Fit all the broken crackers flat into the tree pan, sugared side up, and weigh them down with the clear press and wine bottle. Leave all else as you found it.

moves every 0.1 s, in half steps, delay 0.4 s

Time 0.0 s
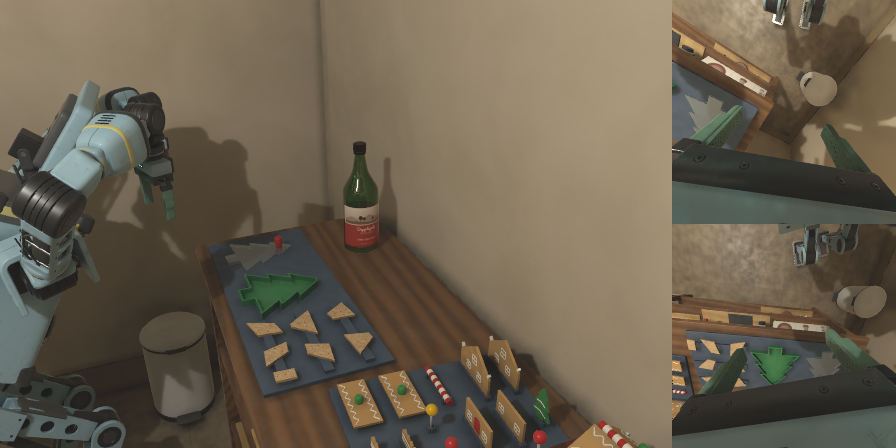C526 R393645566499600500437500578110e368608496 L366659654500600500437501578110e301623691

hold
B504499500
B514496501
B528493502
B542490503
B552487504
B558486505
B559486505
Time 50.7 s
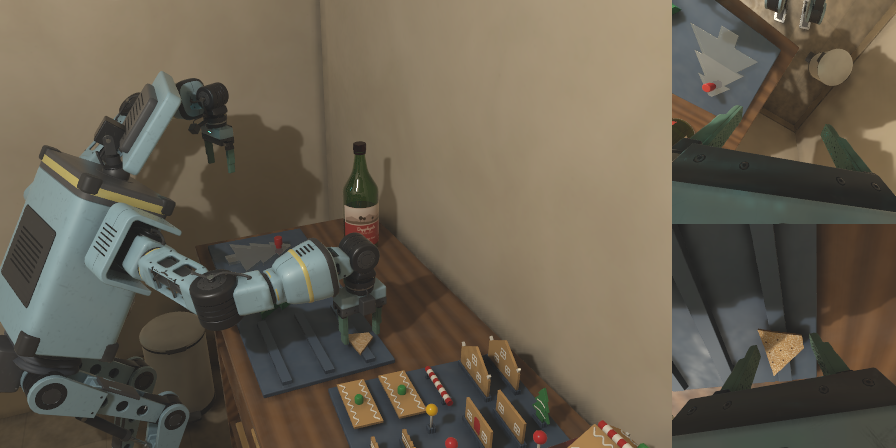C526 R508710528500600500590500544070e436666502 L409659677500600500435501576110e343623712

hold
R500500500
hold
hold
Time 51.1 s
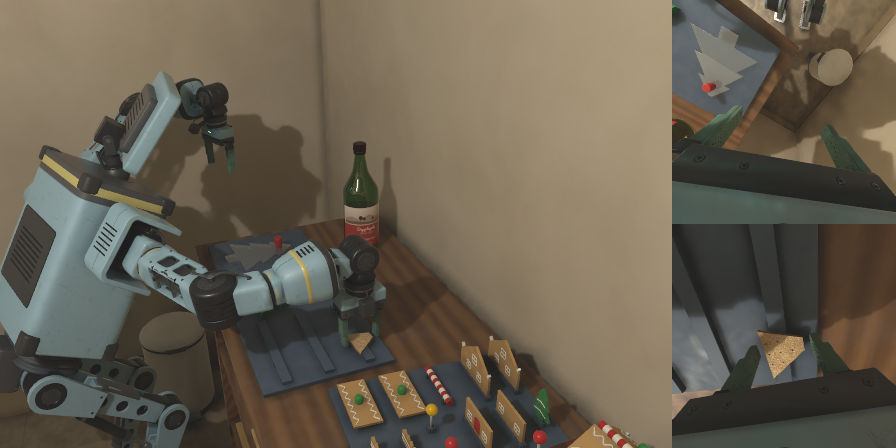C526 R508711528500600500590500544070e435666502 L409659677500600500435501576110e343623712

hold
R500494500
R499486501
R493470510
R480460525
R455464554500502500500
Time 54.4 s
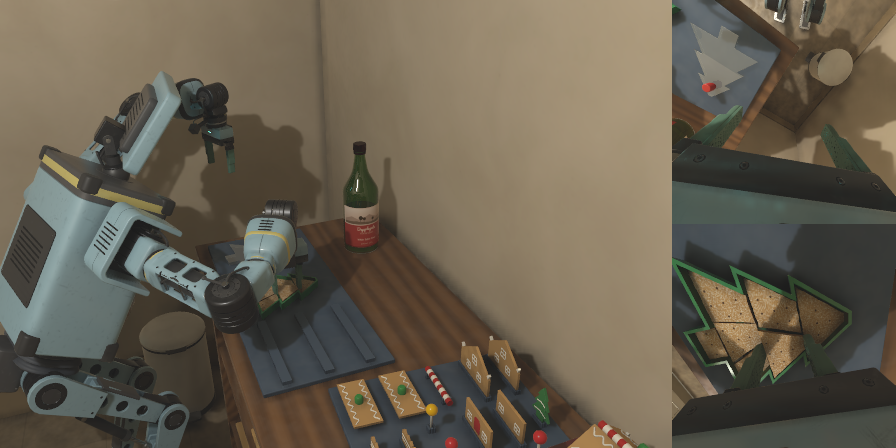C526 R462710581499600501594500535053e441672508 L409659677500600500435501576110e343623712

hold
hold
R500488500
R500474500
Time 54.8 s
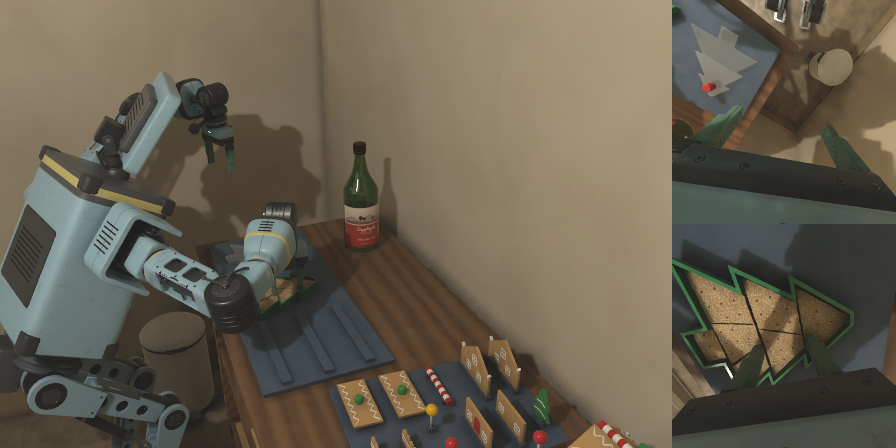C526 R462711581499600501594500535059e441672508 L409659677500600500435501576110e343623712

R500452503e511500511
R499436510500500500487e521504524
R493446538e541520555
R488466571e556526585
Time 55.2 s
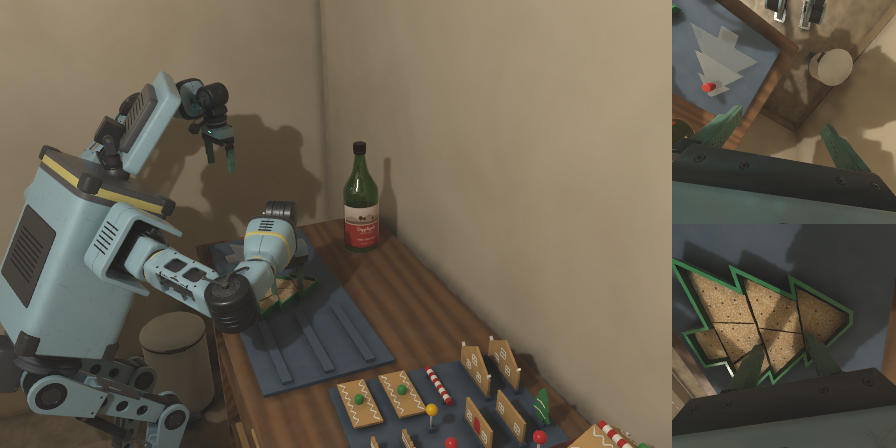C526 R462710581500600501594500535059e441672508 L409659677500600500435501576110e343623712

R483486605500496500500e562518608
R477496627e559502622
R474500638499496499500e552484629
R475502640500494500500e539464625
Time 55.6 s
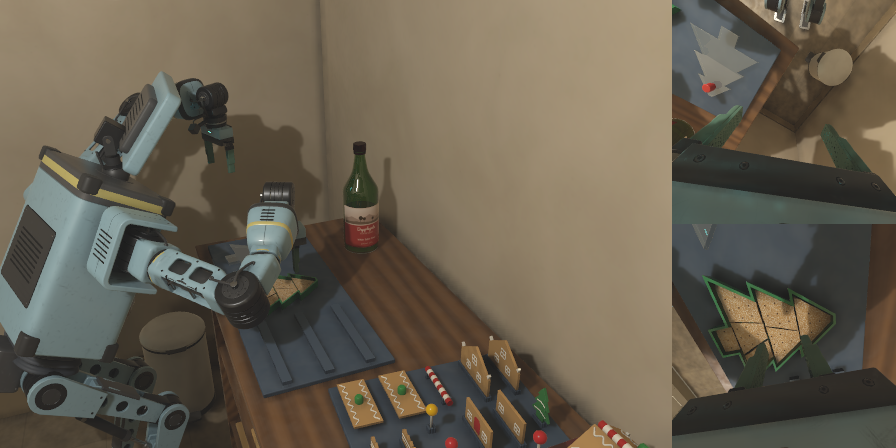C526 R461699586500600501594500535046e446674514 L409658677500600500435500576110e343623712

R477506639500494500500e526450615
R477508633e514440613
R480510616501496499500e504444592
R484512592e498466575
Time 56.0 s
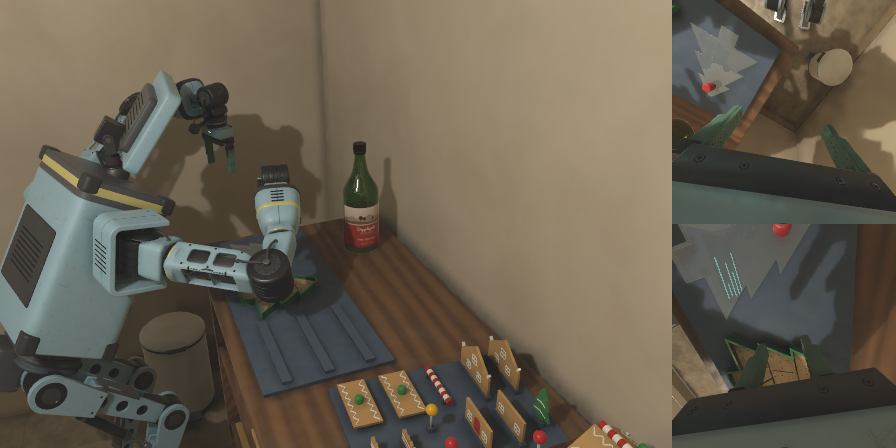C526 R456697613500600500593500538046e458675539 L409659677500600500435500576110e343623712

R493508552e497488548
R499502521
hold
R500502500
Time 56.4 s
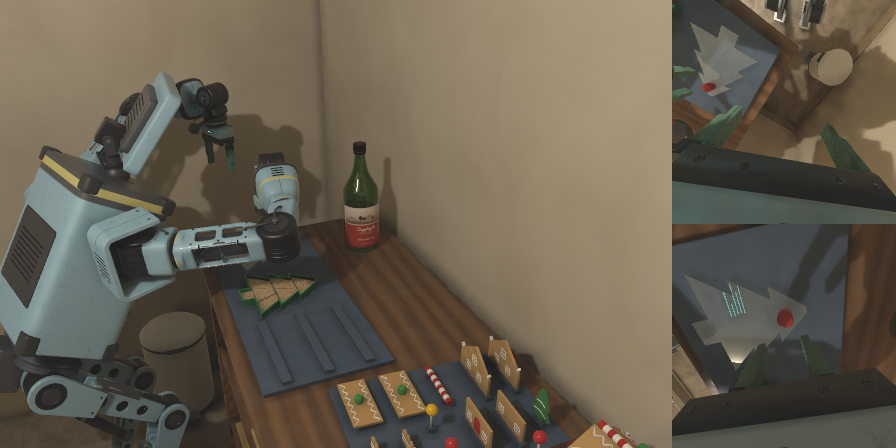C526 R451699639500600499591500541046e462663563 L409659677500600500435500576110e343623712

hold
hold
hold
R500508500
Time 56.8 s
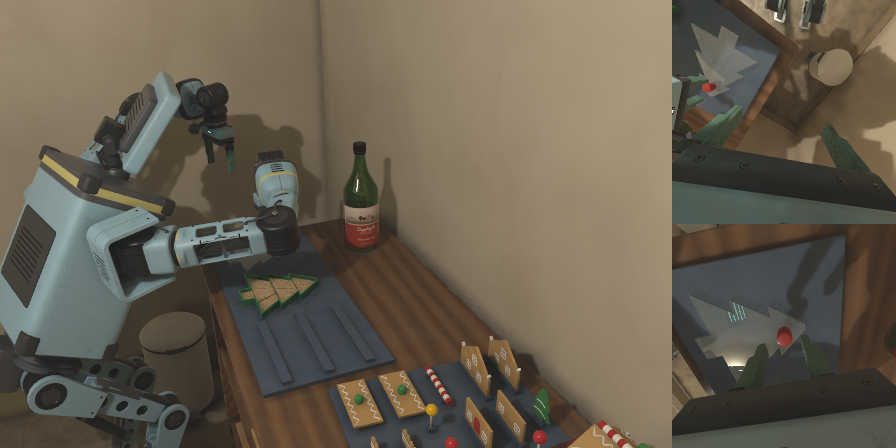C526 R451700644500600500591500541046e462662570 L409659677500600500435500576110e343623712

R501518501
R501536501
R501548501
R500542500
R500526500
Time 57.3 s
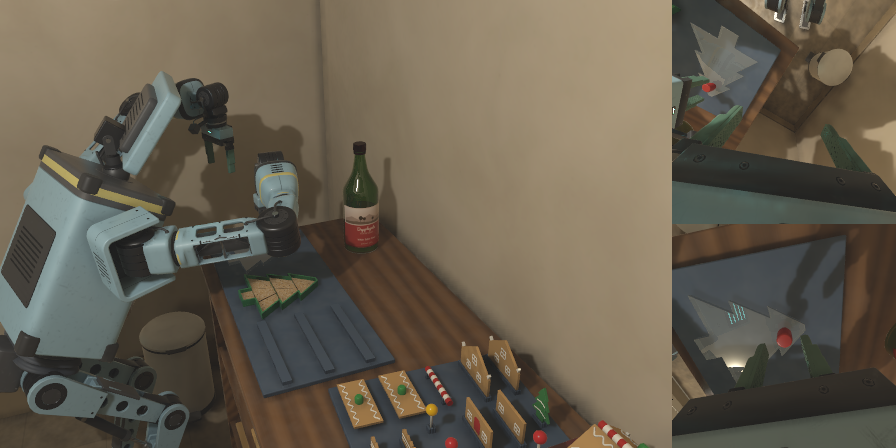C526 R451700644500600500591500541046e462662569 L409659677500600500435501576110e343623712

R500512500
hold
hold
R500500500500500500467
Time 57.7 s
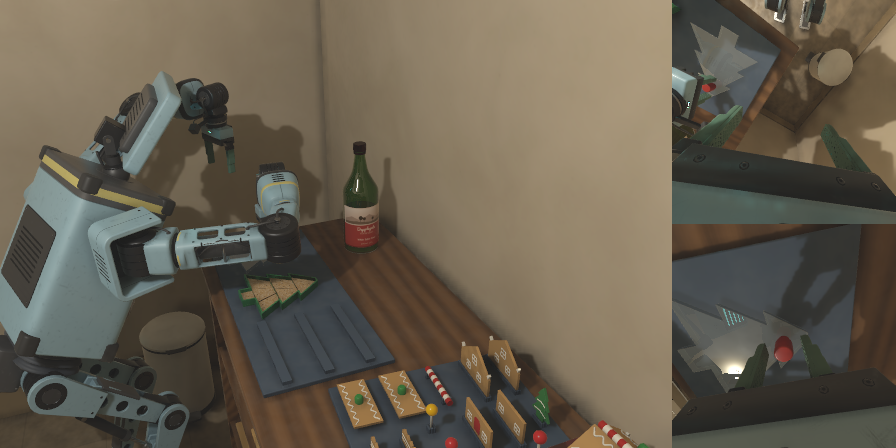C526 R451709644500600500591500541046e462666569 L409659677500600500435501576110e343623712

hold
hold
hold
hold
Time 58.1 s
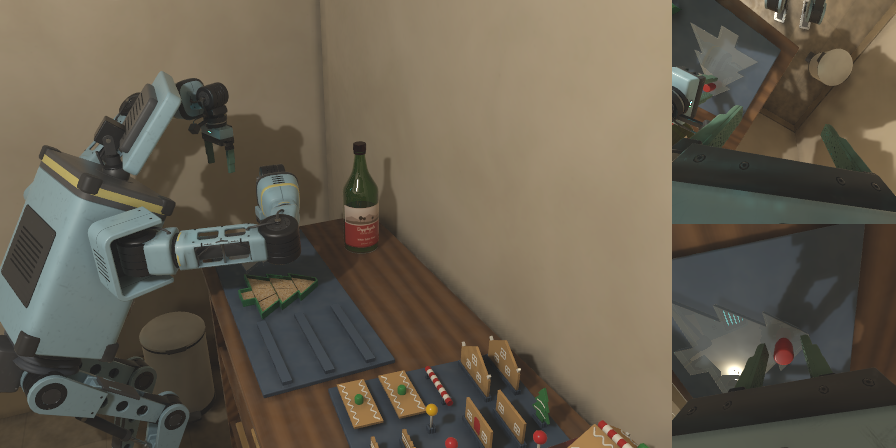C526 R451710644500600500591500541045e462667569 L409659677500600500435501576110e343623712

hold
R500492500
R500480500
R499460499
R501448493
R511454466
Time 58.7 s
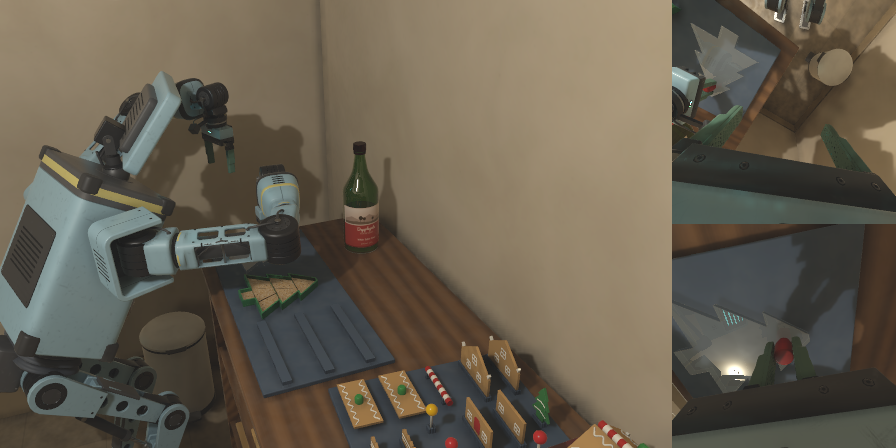C526 R451710644500600500591500541023e462667569 L409659677500600500435501576110e343623712

R526472432499502501500
R537486398499504501500e496494397
R544494377499506501500
R546500367
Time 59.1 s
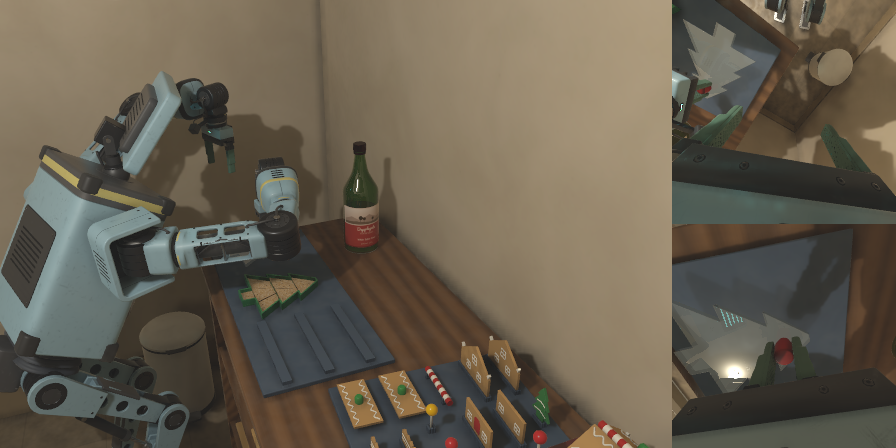C526 R451703644500600500591500541023e462664569 L409659677500600500435501576110e343623712

R546504367499504501500
R547506371500506500500
R544510380
R531510410499504501500
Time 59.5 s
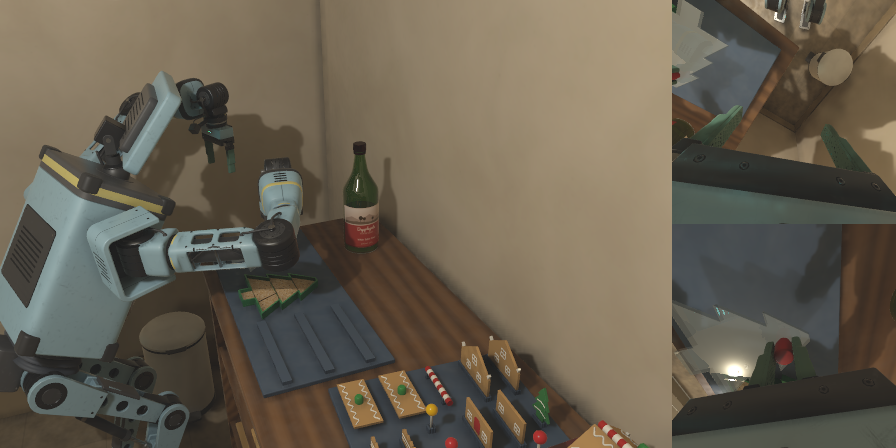C526 R459699624501600500592500539023e461663549 L409659677500600499435501576110e343623712

R519506442
R509502475
hold
hold
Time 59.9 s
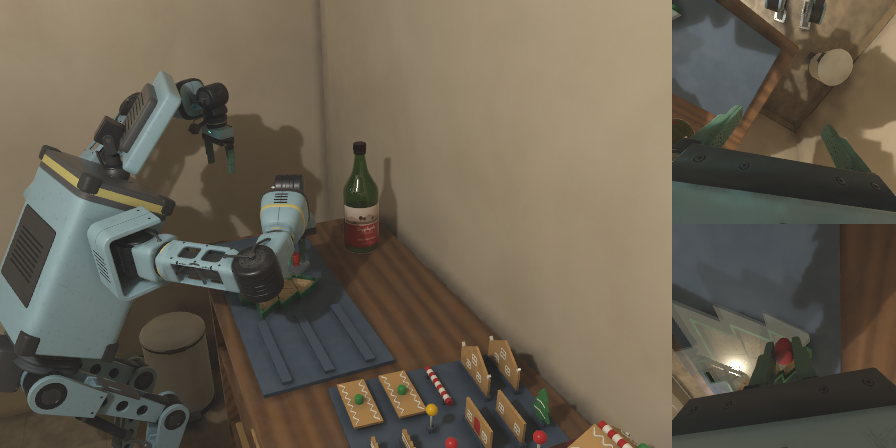C526 R467701600501600500593499536023e452666524 L409659677500600500435501576110e343623712

hold
hold
hold
hold
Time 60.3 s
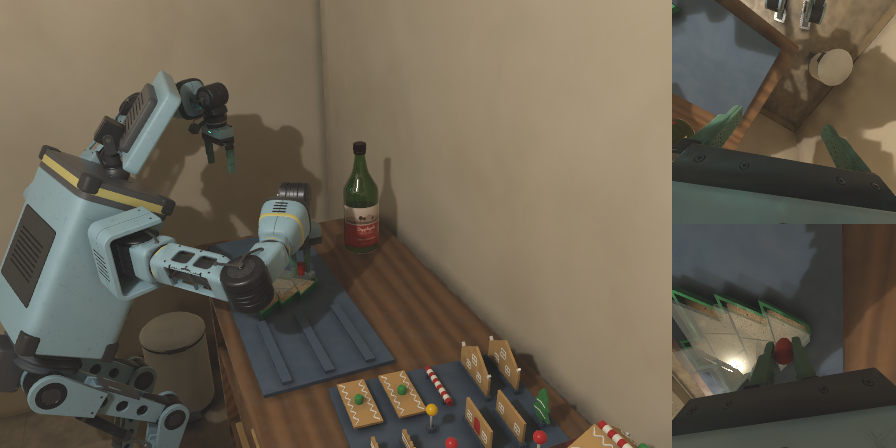C526 R471702589501600500594500535023e449667518 L409659677500600500435501576110e343623712

R500500500
R500502500
R500506500
R500510500
R500514500
R499516501
R499516501
R499512499
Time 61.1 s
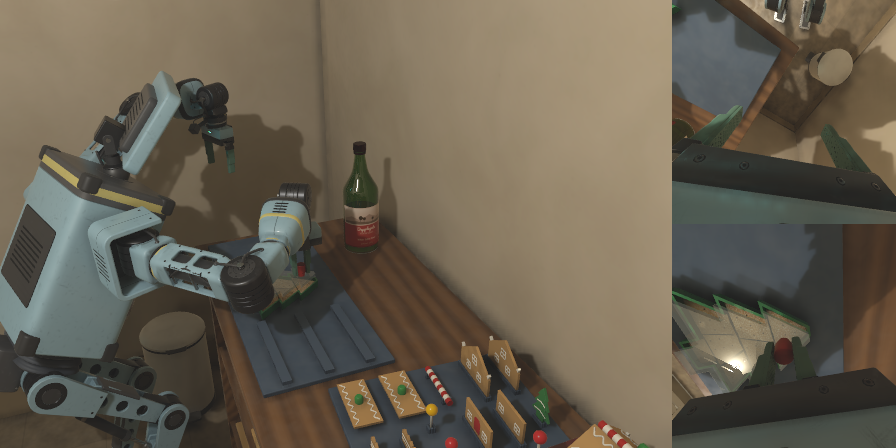C526 R471703589501600500594500535023e449667518 L409659677500600500435500576110e343623712

R499508499
hold
R500500500
hold
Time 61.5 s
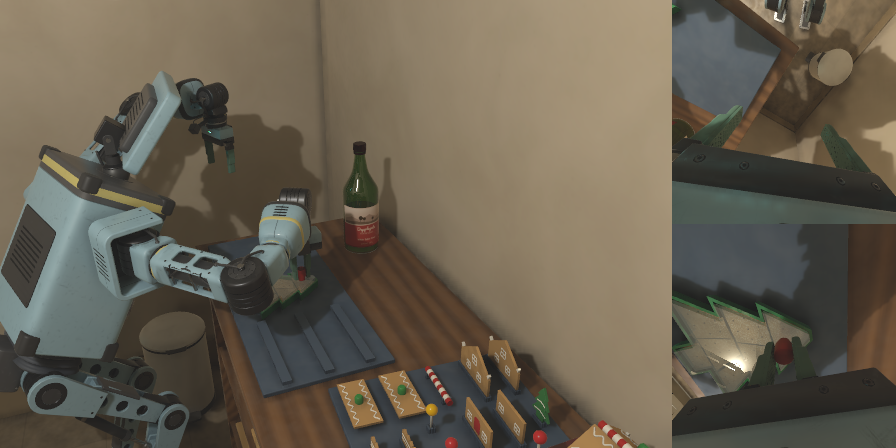C526 R471706589501600500594500535023e448668517 L409659677500600500435500576110e343623712

hold
R500500500500502500511
hold
R500500500500500500500
hold
R500496500
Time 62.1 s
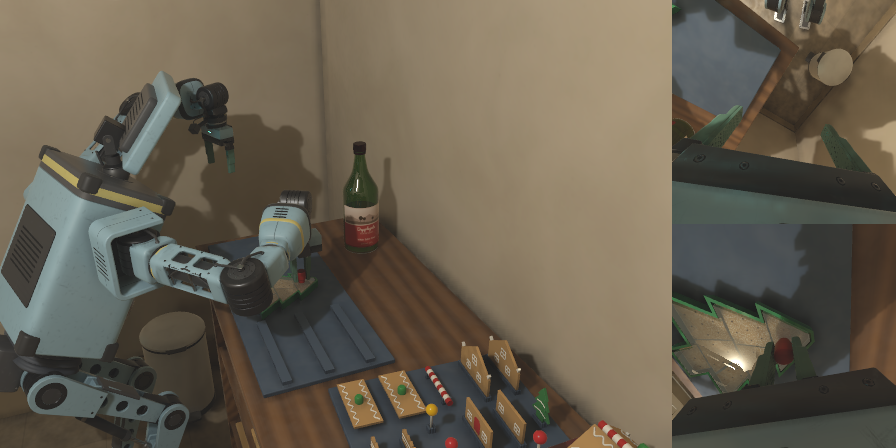C526 R471708589500600500594500535023e448668517 L409659677500600500435501576110e343623712

R500486500
R501466504501500501540
R503442506503502500540
R511426523511512503534e510478518 Le501500499
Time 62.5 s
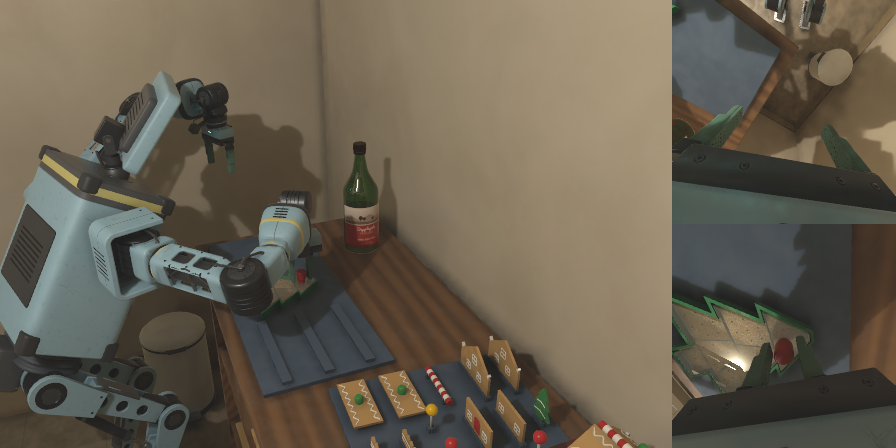C526 R471708589500600500594500534034e448668517 L409659677500600500435501576110e343623712

R522420548524526507500
R538416575537538509500
R549414595548548506500
R558408606555554502500
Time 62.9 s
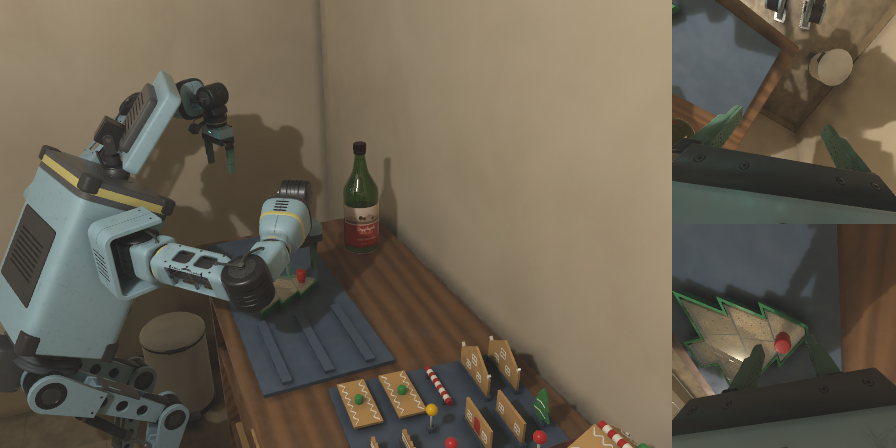C526 R472698590500600502594499533064e449667518 L409659677500600500435500576110e343623712

R560406606557554497500
R563406603557554492500e510484527
R567402605558556485500
R570400602555556479500
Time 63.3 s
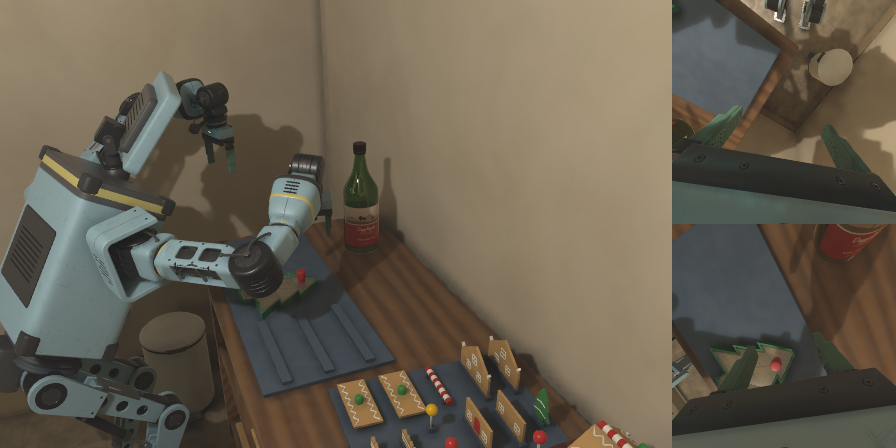C526 R479683604498597526600500508076e453662525 L409659677500600500435500576110e343623712

R570400599552556473500
R563408589547552470500
R551422574537542472500
R535444550524530479500
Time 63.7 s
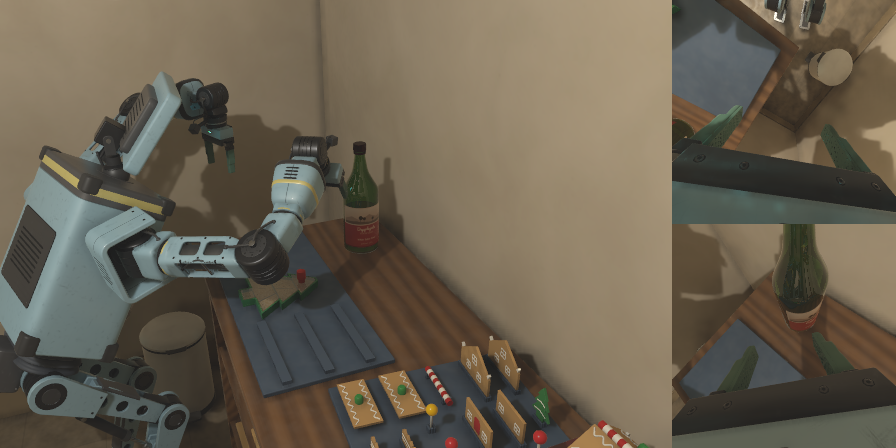C526 R494660629524575562593500463076e456659533 L409659677500600500435500576110e343623712

R520470526513516487500
R508490509504506493500
hold
hold
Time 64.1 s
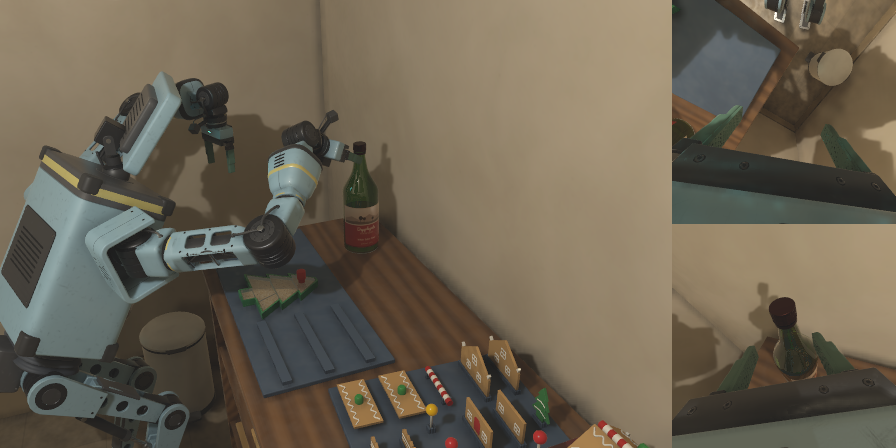C526 R506642647558547567575501434076e459656544 L409659677500600500435500576110e343623712

hold
hold
hold
R504502501
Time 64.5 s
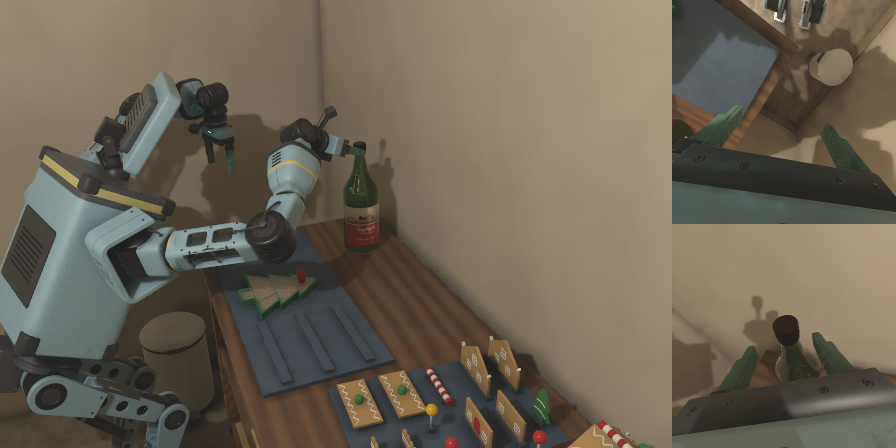C526 R508639649563543565572500431076e459655548 L409659677500600500435500576110e343623712

R510506507
R523514517e503500514
R532520527500500500476e503498520
R537522531
R537520528
R525514520
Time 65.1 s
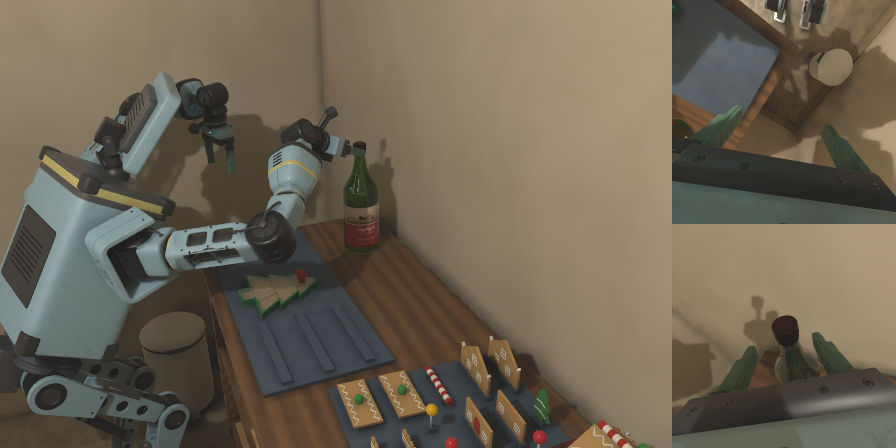C526 R509640649563542565572500431076e460655548 L409659677500600500435501576110e343623712

R514508511
hold
hold
R501500499500500500470
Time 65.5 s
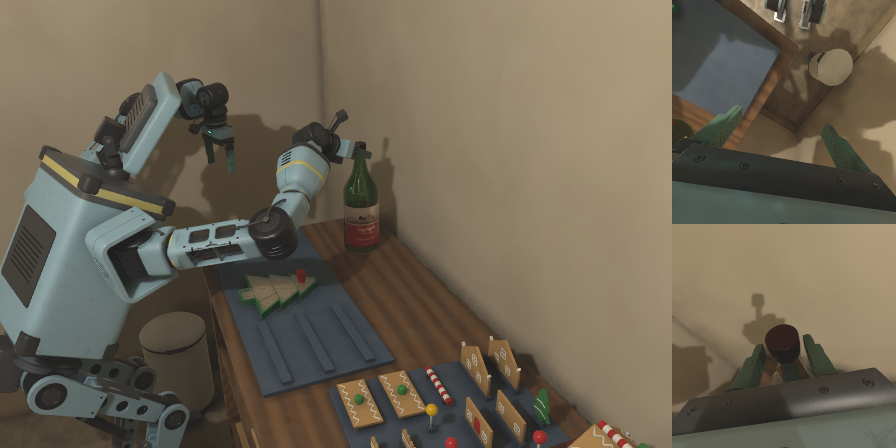C526 R516644655563543565572500431052e460655554 L409659677500600500435500576110e343623712

hold
hold
hold
hold
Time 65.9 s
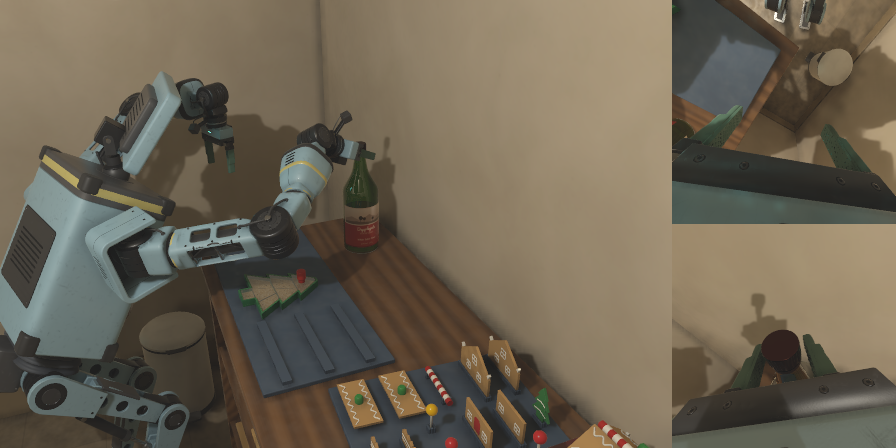C526 R518645657563543565572500431052e461656556 L409659677500600500435501576110e343623712

hold
hold
hold
R497500500
